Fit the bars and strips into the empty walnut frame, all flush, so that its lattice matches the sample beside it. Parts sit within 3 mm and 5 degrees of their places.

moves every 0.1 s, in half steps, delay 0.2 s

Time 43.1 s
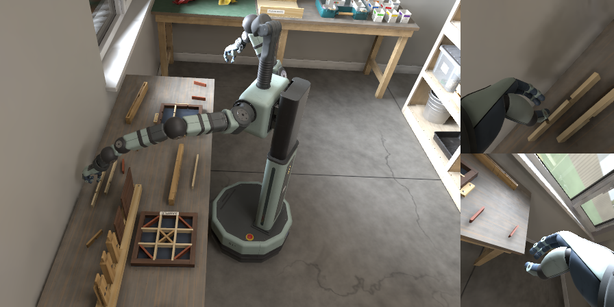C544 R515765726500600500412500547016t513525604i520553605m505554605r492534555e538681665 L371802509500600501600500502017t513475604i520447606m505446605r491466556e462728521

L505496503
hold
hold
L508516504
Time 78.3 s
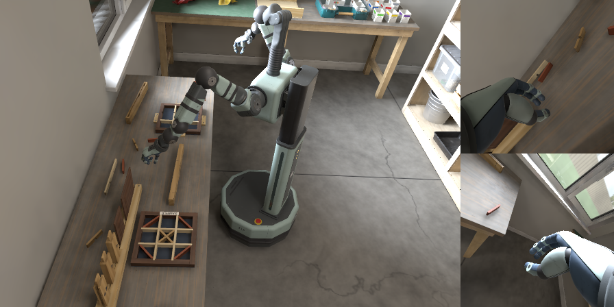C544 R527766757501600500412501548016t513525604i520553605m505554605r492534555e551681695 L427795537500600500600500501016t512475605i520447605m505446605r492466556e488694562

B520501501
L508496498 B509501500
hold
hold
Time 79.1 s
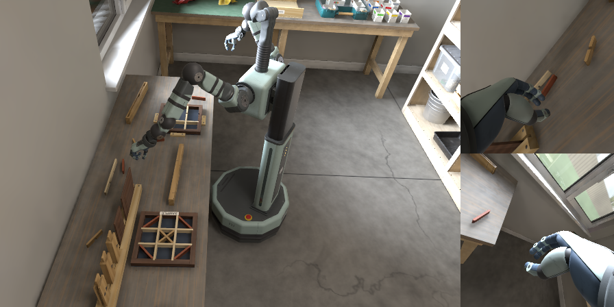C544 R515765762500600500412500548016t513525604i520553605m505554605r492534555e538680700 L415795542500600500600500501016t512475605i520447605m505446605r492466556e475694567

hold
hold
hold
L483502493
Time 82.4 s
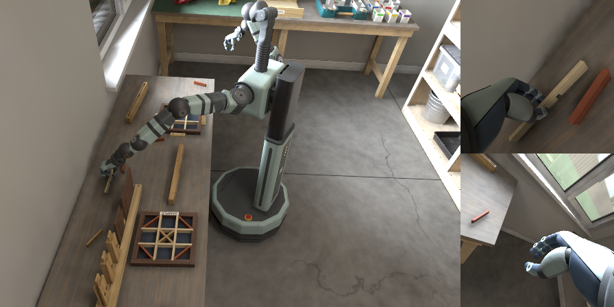C544 R515765762500600500412500548016t513525604i520553605m505554605r492534555e538681701 L382813529500600500600500502008t512471605i520451605m505451605r492466556e461730556

Lt501496498i500502499m500502498
Lt501490496i499503498m500503497r500500498
Lt502486494i499504497m500505497
Lt501487496r500500497
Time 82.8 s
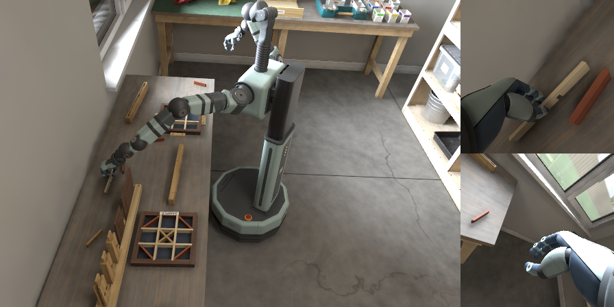C544 R515765762500600500412500548016t513525604i520553605m505554605r492534555e538681701 L382813529500600500600500502005t512470605i520453606m505452605r492466555e461730556

Lt501489496i499506498
Lr500500498
Lr500500498
hold
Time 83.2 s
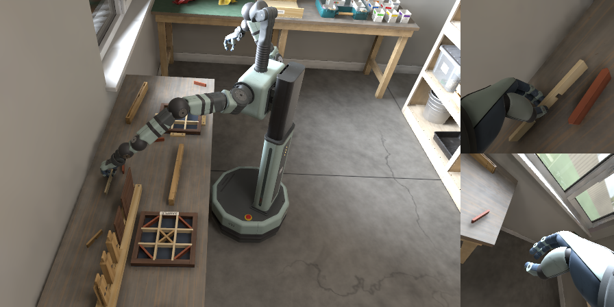C544 R515765762500600500412500548016t513525604i520553605m505554605r492534555e538681701 L382813529500600500600500502004t513468604i520452605m505452605r492466552e461730556

Lr500500498
L503494501
L503480501r500499498
L503460503500502500500
L506436506500510500500
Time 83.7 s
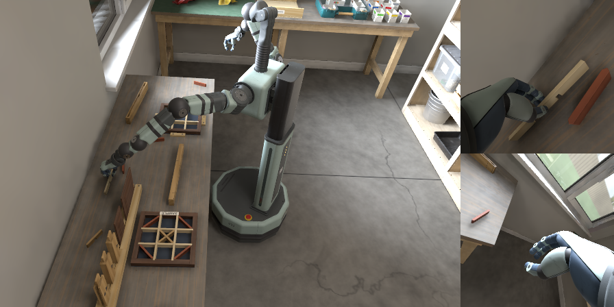C544 R515765762500600500412500548016t513525604i520553605m505554605r492534555e538681701 L382813529500600500600500502004t513469604i520453605m505452605r492466550e461730556

L513424515500520500500i498506498r500499498
L526430542500526500500
L541450569500530500500
L551472587500530500500
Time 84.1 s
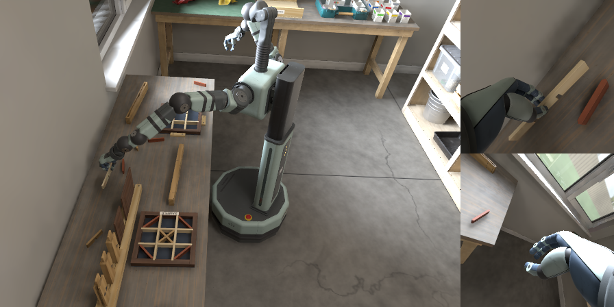C544 R515765762500600500412500548016t513525604i520553605m505554605r492534555e538681701 L382801530499600500600501494004t513469604i520453605m505452605r492465548e463722556

L553490592500530500500
L553498592500532500500
L555500594500532500500
L554498592502530499500
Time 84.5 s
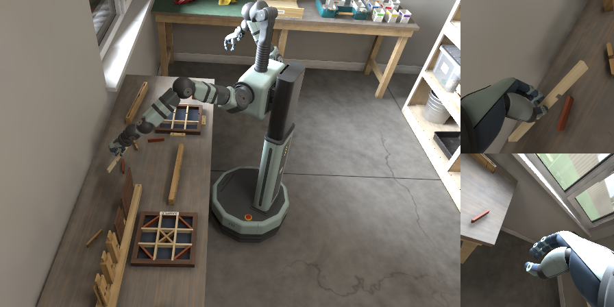C544 R515765763500600500412500548016t513525604i520553605m505554605r492534555e538681701 L392794547499600500596501472004t513469604i520452605m505452605r491464547e466707563

L553498594502530499500
L553498594500532500500
L553498594500532500500
L553498594502530499500
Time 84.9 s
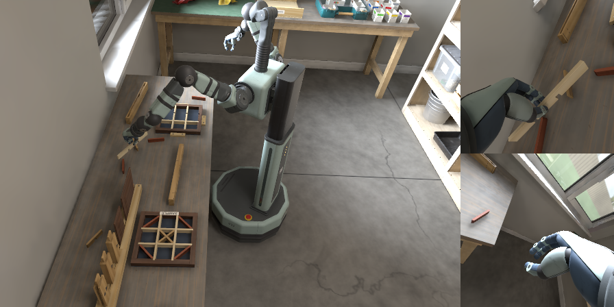C544 R515765762500600500412500548016t513525604i520553605m505554605r492534555e538681701 L403795568499600501587501451004t513468604i520452605m505452605r491464547e468699572

L555498594502530499500
L555498594500532500500
L554498592500532500500
L553498594500530500500
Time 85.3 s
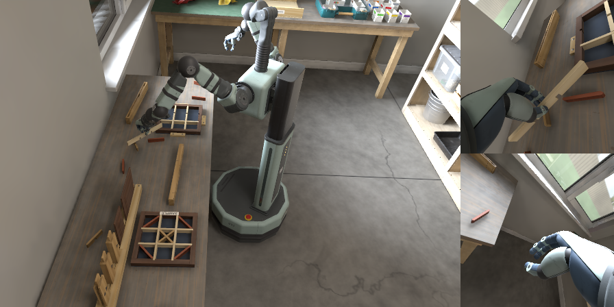C544 R515765763500600500412500548016t513525604i520553605m505554605r492534555e538681701 L415795588499600502573502432004t513468604i520452605m505452605r491464547e469694582

L553498592500530500500
L555498594502532499500
L554498592502532499500
L553500592500530500500
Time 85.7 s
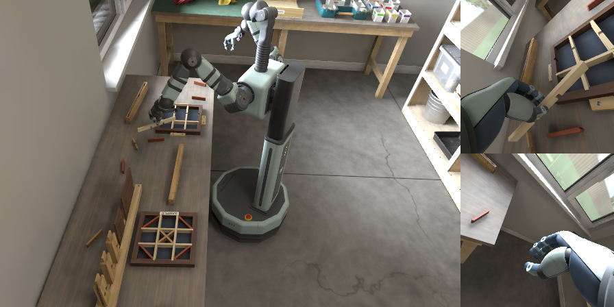C544 R515765763500600500412500548016t513525604i520553605m505554605r492534555e538681701 L426794609499600501555501417004t513468604i520452605m505452605r491464547e472690593

L553500594500530500500
L553498592500530500500
L554500590502530499500
L550506585502530499500
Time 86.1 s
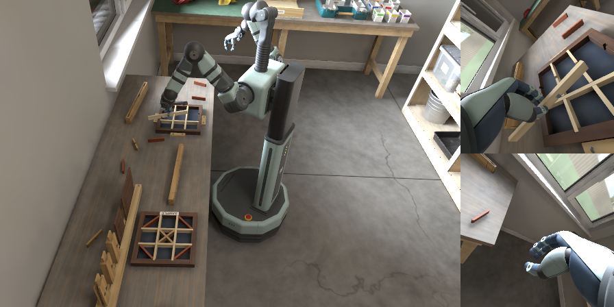C544 R515765763500600500412500548016t513525604i520553605m505554605r492534555e538681701 L437795629500600502534502406004t513468604i520452605m505452605r491464547e475689604

L543514576503528501500
L530528554501522502500
L517542528500518500500
L507540510502512499500
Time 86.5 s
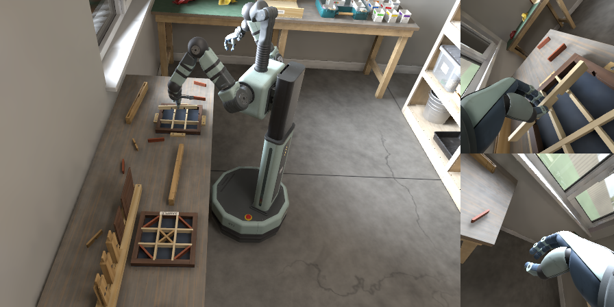C544 R515765763500600500412500548016t513525604i520553605m505554605r492534555e538681701 L448796648500600502512502401004t513468604i520452605m505452605r491464547e477690615

L503530501
L501516497
hold
hold
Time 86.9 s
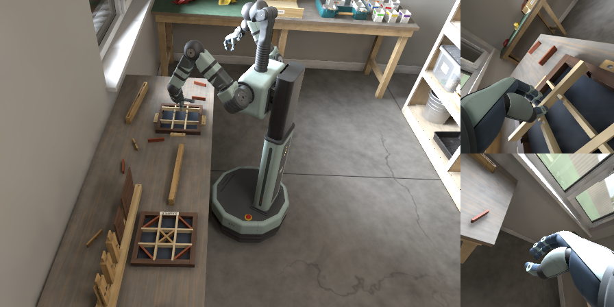C544 R515765763500600500412500548016t513525604i520553605m505554605r492534555e538681701 L450804652501600503503503400004t513468604i520452605m505452605r491464547e472696619

hold
hold
hold
L501498496
L501498496
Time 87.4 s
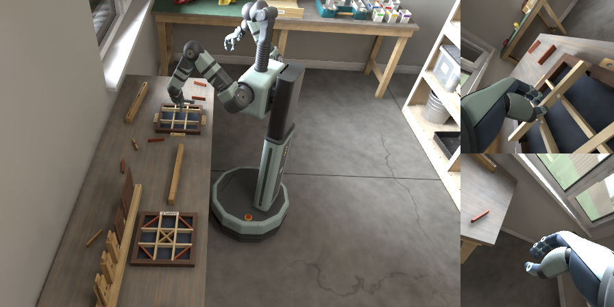C544 R515765763500600500412500548016t513525604i520553605m505554605r492534555e538681701 L450805652500600503503503400004t513468604i520452605m505452605r491464547e472697619

hold
L501500497
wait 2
L498498494503502501500
L497496490503504503500
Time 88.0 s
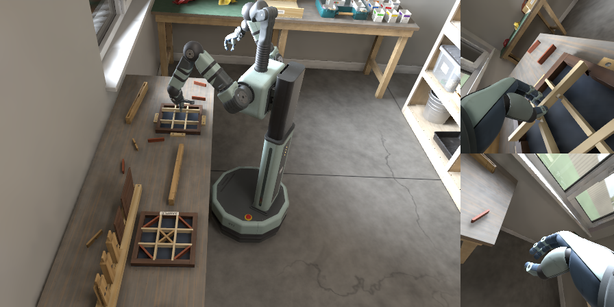C544 R515765763500600500412500548016t513525604i520553605m505554605r492534555e538681701 L450805652500600503503503400004t513468604i520452605m505452605r491464547e471697618

L498498492503502501500
L501502497
L502506499
L502506499
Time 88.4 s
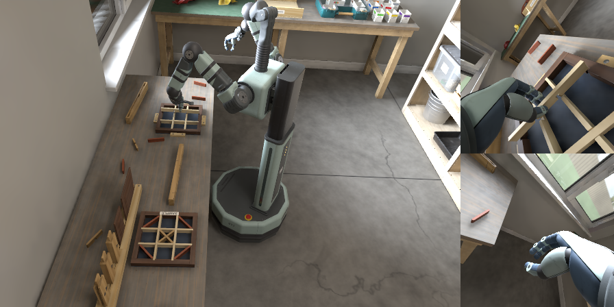C544 R515765763500600500412500548016t513525604i520553605m505554605r492534555e538681701 L449805651499600504502504400004t513468604i520452605m505452605r491464547e470697617

L503504501
L503502501
L504500499
L503500497
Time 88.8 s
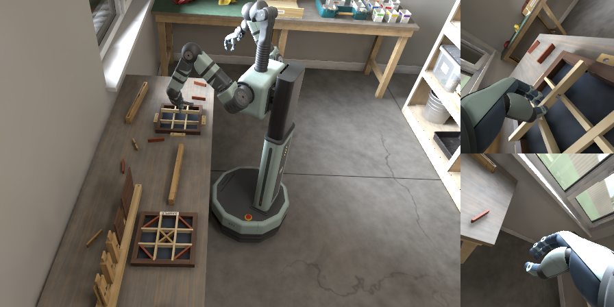C544 R515765763500600500412500548016t513525604i520553605m505554605r492534555e538681701 L449806651500600504502504400004t513468604i520452605m505452605r491464547e470698617

L503502497501500497500
L501504497
L500502500499500498500
L500502500499500498500t501490497i499507497m500505499r500499500
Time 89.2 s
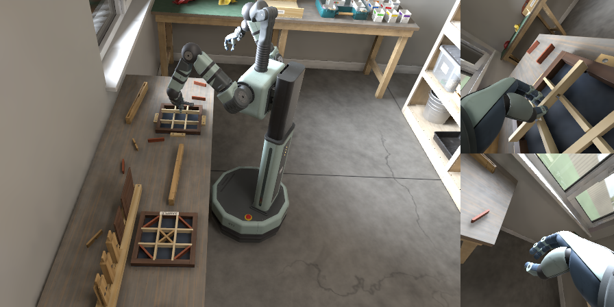C544 R515765763500600500412500548016t513525604i520553605m505554605r492534555e538681701 L450807651500600505502505400004t513468604i520452605m505452605r491464547e469698617

L502502499
L501502497
L501500497
hold
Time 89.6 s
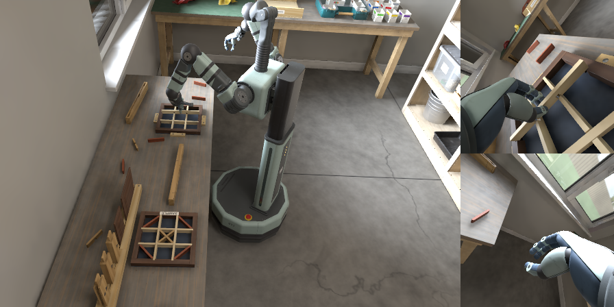C544 R515765763500600500412500548016t513525604i520553605m505554605r492534555e538681701 L450807651502600505502505400004t512469604i520453605m506453605r491464547e469699617

hold
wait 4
L502496499501498496500
L500492500500498494500
L500494500499498498500
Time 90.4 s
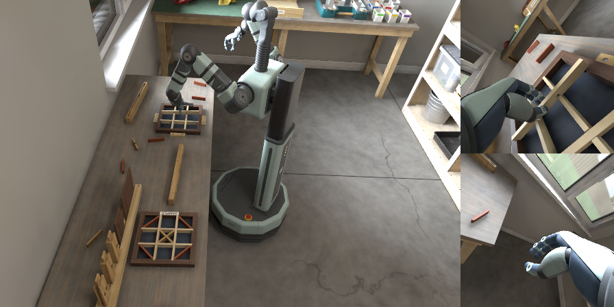C544 R515765763500600500412500548016t513525604i520553605m505554605r492534555e538681701 L450808651502600505502505400004t512469604i520453605m506453606r491464547e468699617

hold
L503502501501498502500
L501502502501498504500
L502500499
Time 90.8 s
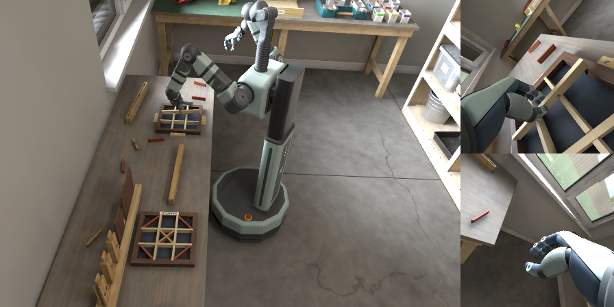C544 R515765763500600500412500548016t513525604i520553605m505554605r492534555e538681701 L450807651504600505504504400004t512469604i520453605m506453606r491464547e469699617

L503500495501502502500
L503500495500504500500
L503500495500504500500
Li499505498m499505497
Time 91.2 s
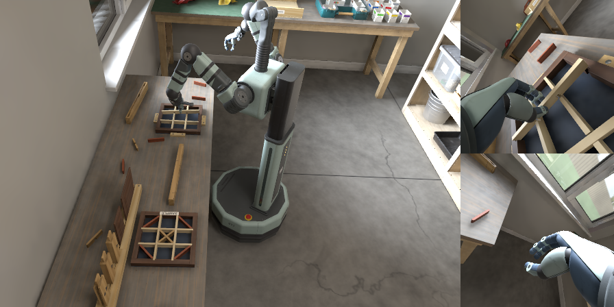C544 R515765763500600500412500548016t513525604i520553605m505554605r492534555e538681701 L450807651502600505504505400004t512469604i520453605m506453606r491464547e469699617

L503500501500498500500
hold
hold
hold
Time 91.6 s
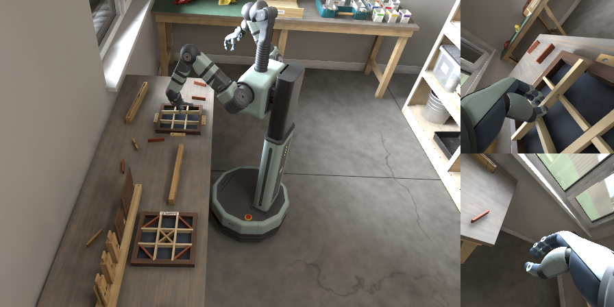C544 R515765763500600500412500548016t513525604i520553605m505554605r492534555e538681701 L450808651502600505503505400004t512469604i520453605m505453605r491464547e468699617

L499496498499500498500
L499492498499500496500
hold
L500500500501500502500
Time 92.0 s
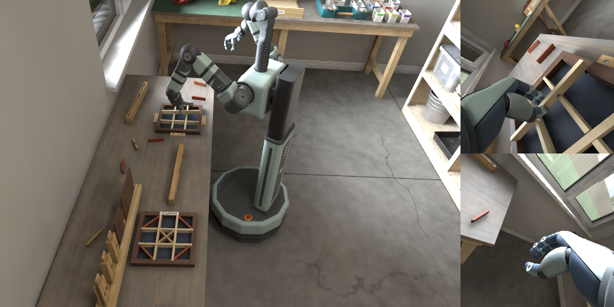C544 R515765763500600500412500548016t513525604i520553605m505554605r492534555e538681701 L450807651503600504503504400004t512469604i520453605m505453605r491464547e468699617

hold
L503500501501498502500
L502500499
L503500497501502502500
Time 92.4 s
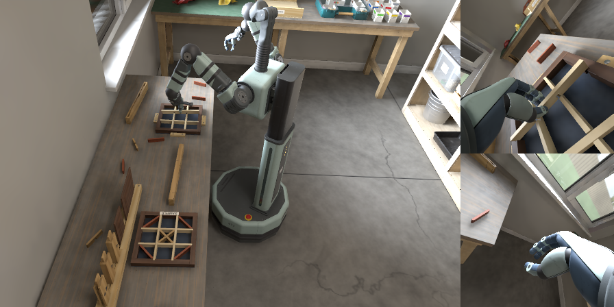C544 R515765763500600500412500548016t513525604i520553605m505554605r492534555e538681701 L449807651503600505503504400004t512469604i520453605m505453605r491464547e469699617

hold
L503500495500502500500
L503500497
L503500501
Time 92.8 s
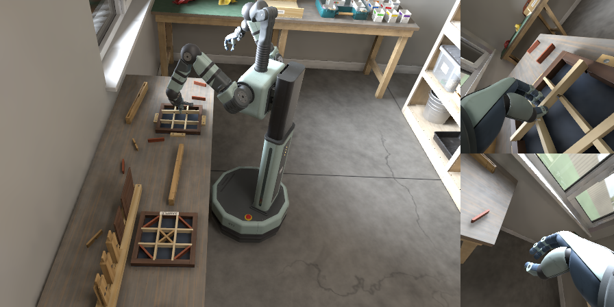C544 R515765763500600500412500548016t513525604i520553605m505554605r492534555e538681701 L450807651502600505502505400004t512469604i520453605m505453605r491464547e469699617

L503500501500498500500
hold
hold
L502492499
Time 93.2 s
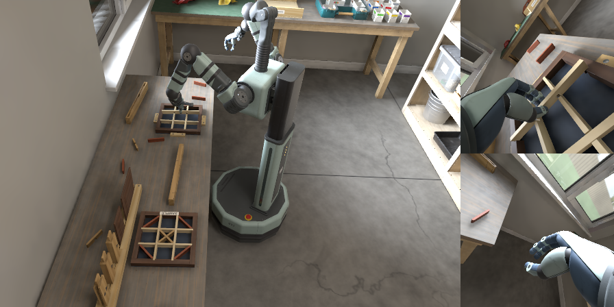C544 R515765763500600500412500548016t513525604i520553605m505554605r492534555e538681701 L450808651502600505503505400004t512469604i520453605m505453605r491464547e468699617

L502486499
L501484497
L501486497
hold
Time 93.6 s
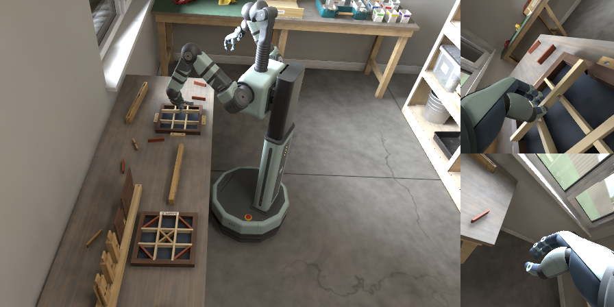C544 R515765763500600500412500548016t513525604i520553605m505554605r492534555e538681701 L450806651502600505503505400004t512469604i520453605m505453605r491464547e469698617

L500496500
hold
L502498499
hold
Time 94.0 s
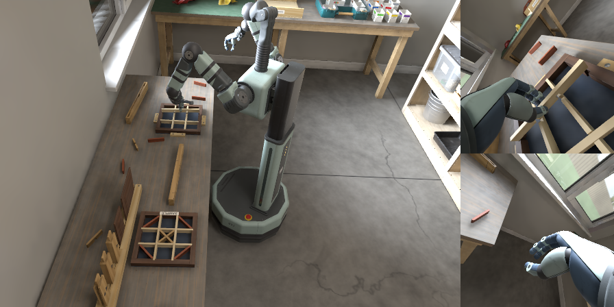C544 R515765763500600500412500548016t513525604i520553605m505554605r492534555e538681701 L450805651502600505503505400004t512469604i520453605m505453605r491464547e470697616

L502500499499500503500
L502500499495500506500
L502500499496500508500
L502502499498500507500
L504502499
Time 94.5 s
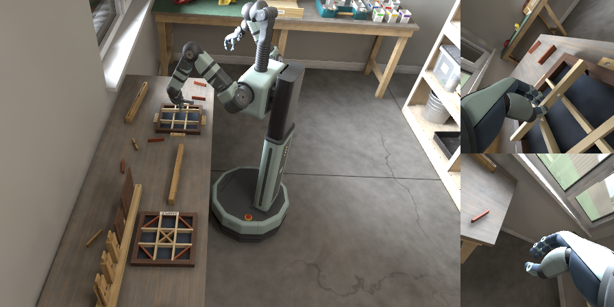C544 R515765763500600500412500548016t513525604i520553605m505554605r492534555e538681701 L450805651500600503503503400004t512469604i520453605m505453605r491464547e471696617

hold
hold
hold
L499500498499502503500
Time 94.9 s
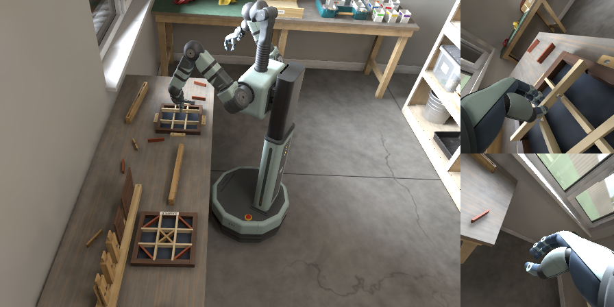C544 R515765763500600500412500548016t513525604i520553605m505554605r492534555e538681701 L450805651497600502503502400004t512469604i520453605m505453605r491464547e472696619

L499500498499502504500
L501502497499500504500
L501504497
L502504499
L503502501
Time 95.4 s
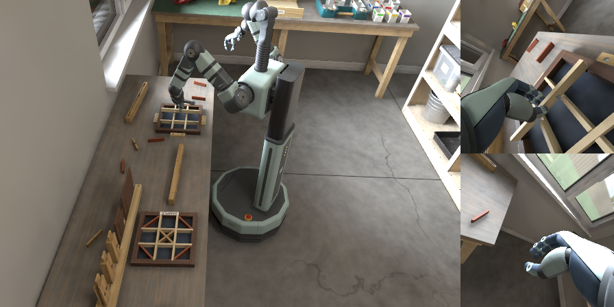C544 R515765763500600500412500548016t513525604i520553605m505554605r492534555e538681701 L450806651495600502502502400004t512469604i520453605m505453605r491464547e472696619

hold
L504500499
L503502497501498497500
L501504497501498496500
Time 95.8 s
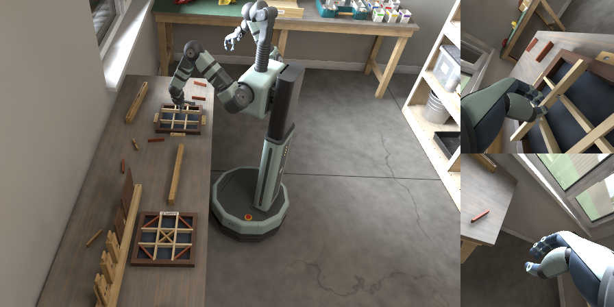C544 R515765763500600500412500548016t513525604i520553605m505554605r492534555e538681701 L450806651495600501502501400004t512469604i520453605m505453605r491464547e472697620

L501504497499502496500
L503502501
L502502499
hold
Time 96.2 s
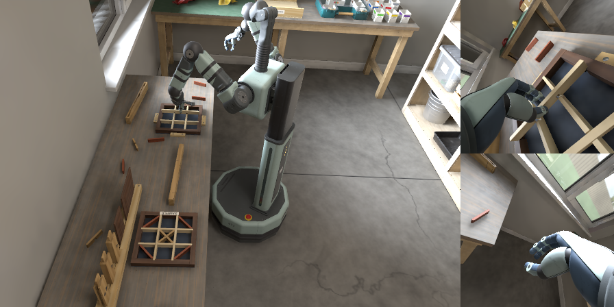C544 R515765763500600500412500548016t513525604i520553605m505554605r492534555e538681701 L450807651497600501502501400004t512469604i520453605m505453605r491464547e471697619

L501500497
hold
hold
L501500497
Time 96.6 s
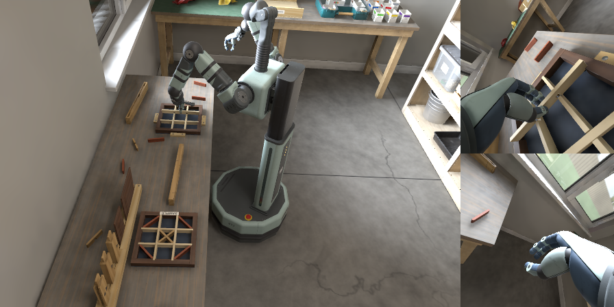C544 R515765763500600500412500548016t513525604i520553605m505554605r492534555e538681701 L450808651497600501502501400004t512469604i520453605m505453605r491464547e471698619

L501506497
L501508497
L502510499
L502510499
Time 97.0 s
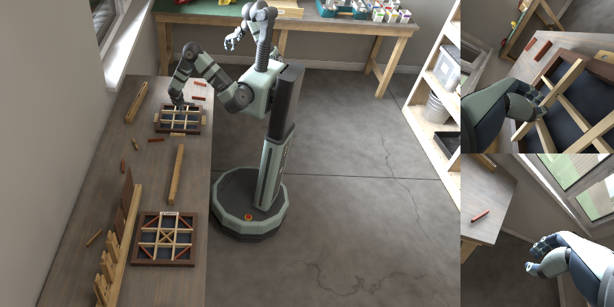C544 R515765763500600500412500548016t513525604i520553605m505554605r492534555e538681701 L450809651497600501502501400004t512469604i520453605m505453605r491464547e470698619

L501508497
L501508497
L502508499
L502506499
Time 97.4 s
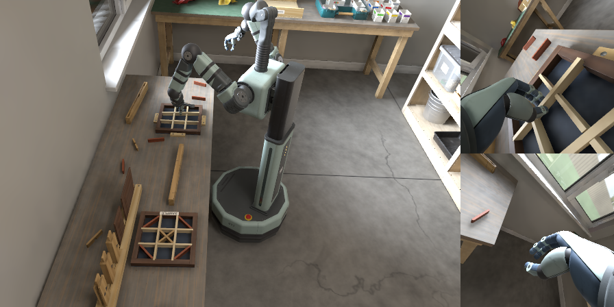C544 R515765763500600500412500548016t513525604i520553605m505554605r492534555e538681701 L450811651497600501502501400004t512469604i520453605m505453605r491464547e469700620

hold
L501500497
hold
hold
Lt501494498i499503499m500502499
